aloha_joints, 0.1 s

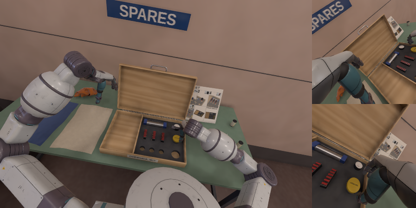R joints 108 43 -63 124 49 -103 75, 702 -115 109, 0 0 -100, 99 -16 0, 67, tips 22 14 153, 30 101 154, 5 101 154. L joints 134 69 -57 105 92 -92 18, 681 377 381, 1 0 -100, -94 33 -1, 119, tips 21 14 152, 30 -130 154, 6 -130 154. Torso joints 277. Base. Camera 62 102 928, 74 0 -67, 11 -98 13
[2.332, 1.199, -1.000, 1.837, 1.600, -1.600, 0.318, 1.00, 0.021, 0.014, 0.152, 0.030, -0.130, 0.154, 0.006, -0.130, 0.154, 1.893, 0.756, -1.097, 2.165, 0.855, -1.800, 1.313, 0.56, 0.022, 0.014, 0.153, 0.030, 0.101, 0.154, 0.005, 0.101, 0.154, 0.277, 0.000, 0.000, 0.000]

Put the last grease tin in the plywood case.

[2.332, 1.198, -1.000, 1.835, 1.599, -1.600, 0.317, 1.00, 0.022, 0.014, 0.152, 0.030, -0.130, 0.154, 0.006, -0.130, 0.154, 1.908, 0.784, -1.087, 2.173, 0.887, -1.781, 1.280, 0.57, 0.022, 0.014, 0.153, 0.030, 0.101, 0.154, 0.005, 0.101, 0.154, 0.277, 0.000, 0.000, 0.000]
